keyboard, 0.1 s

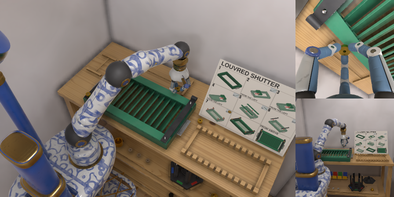R 119 1116 954, 0 100 1, -97 0 22, 19, tips 0 -18 145, 15 8 146, -16 9 145. Base. Camera 1220, -2 78 63, 100 3 0

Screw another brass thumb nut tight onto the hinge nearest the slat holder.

> d16 s15 q5 x15
